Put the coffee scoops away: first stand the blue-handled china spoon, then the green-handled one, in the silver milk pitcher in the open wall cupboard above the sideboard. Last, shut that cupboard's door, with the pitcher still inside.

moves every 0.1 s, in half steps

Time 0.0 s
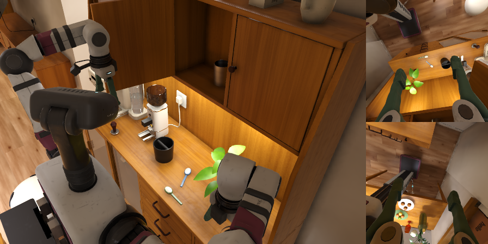C538 R527663349500600500563500422100e508605292 L437638461500600500437500578100e381595443

hold
R500504500 L500504500
R500514500e500514500 L500514500e500514500
R500528500e498532500 L500528500e500532498
R500542500e500542500 L500542500e500542500
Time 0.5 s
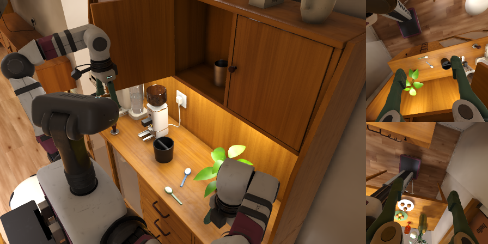C538 R527668349500600500563500422100e509609292 L437643461500600500437500578100e381599443

R500550500e504544499 L500550500e497544505
R500550500e504544499 L500550500e497544505
R500544500e500542500 L500542500e500542500
R500542500e500542500 L500542500e500542500
R500540500e500540500 L500540500e500540500
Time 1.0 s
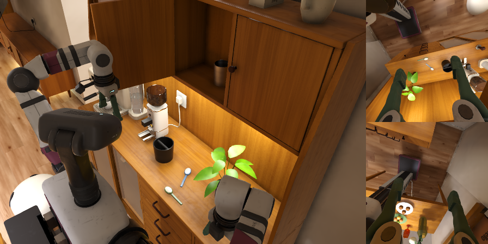C538 R527681349500600500563500422100e509621292 L437656461500600500437500578100e380611444

R500538500e500540500 L500538500e500540500
R500538500e500540500 L500538500e500540500
R500538500e500540500 L500540500e500540500
R500538500e500540500 L500540500e500540500
R500536500e498538500 L500536500e502538498
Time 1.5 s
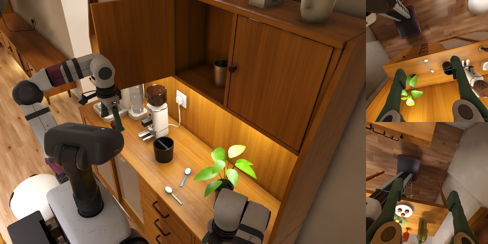C538 R527691349500600500563500422100e509632292 L437665461500600500437500578100e381622444

R500526500e494534501 L500524500e505534493
L500510498
hold
hold
hold
L500502502
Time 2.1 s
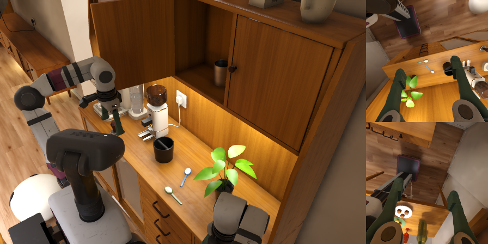C538 R527694349500600500563500422100e508636292 L437668461500600500437500578100e381626443

L500502502500500500460
L500508502500498498460
L501518504499498494460
L503538512499496488500
L506562517498492482460
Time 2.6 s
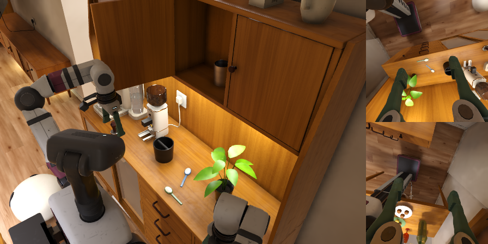C538 R527694349500600500563500422100e508636292 L437673462505600500436503577090e378630448

L515584521497488478460
L524598525499484476460
L536600525499484476460
L546598523499484478467
L546586521498486482500e532644581
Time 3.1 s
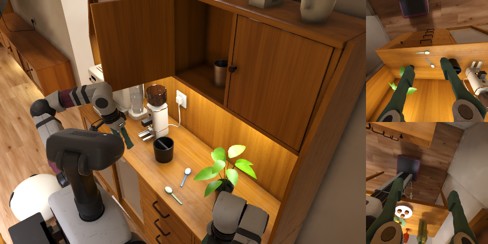C538 R526694350500600500563500422100e508636292 L444696468525597500429518568060e373660472

L543570517497488488500
L543564519498488490500
L551572527494486491500
L563584535490482492500
L573586541488482494500
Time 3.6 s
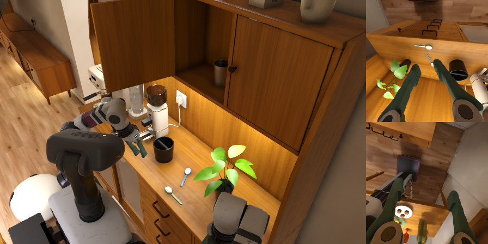C538 R526694349500600500563500422100e508636292 L459720476537593499423531555030e388698484

L578586544487482499500
L579584544486482501500
L581582541484484503500
L581582539486484509500
L582584537487484513500
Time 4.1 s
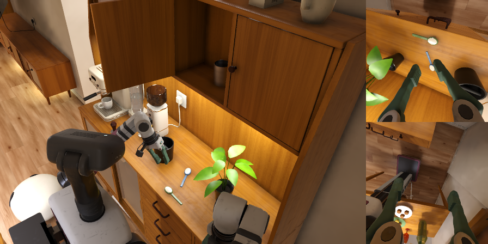C538 R527694349500600500563500422100e508636292 L481743487535593490414536537030e414723479

L580584529486484520500
L577582522488484527500
L561576507490486537500
L543566488491490543500
L520560481494496538500
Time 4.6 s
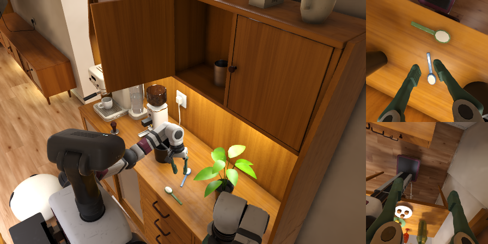C538 R527694349500600500563500422100e508636292 L500765490507598480403512522030e444721471

L504558483498498527500
L496548491501500512500
L496534501
L499522504
L500508502
